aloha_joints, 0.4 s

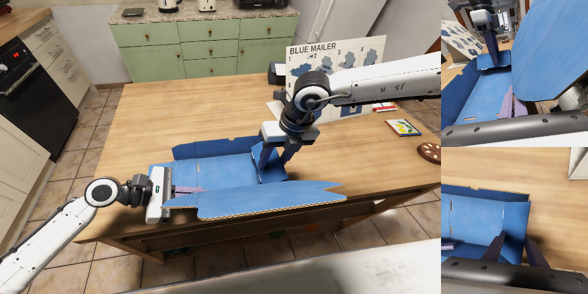R joints 109 49 -124 116 -86 63 64, 406 -208 910, 2 6 -100, -3 -100 -6, 51. L joints 14 38 -40 114 89 -54 121, 339 -16 893, 0 -90 -43, -100 1 -2, 3. Torso joints 397. Base. Head -9 52. Camera 141 -9 1360, 62 -10 -78, -15 -99 0
[0.237, 0.664, -0.693, 1.996, 1.546, -0.947, 2.108, 0.02, 1.905, 0.847, -2.170, 2.020, -1.498, 1.105, 1.120, 0.40, 0.397, 0.000, 0.000, 0.000, -0.151, 0.900]

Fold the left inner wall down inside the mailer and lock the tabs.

[0.236, 0.664, -0.687, 1.987, 1.558, -0.949, 2.114, 0.00, 1.863, 0.827, -2.211, 1.986, -1.551, 1.109, 1.127, 0.31, 0.396, 0.000, 0.000, 0.000, -0.151, 0.898]
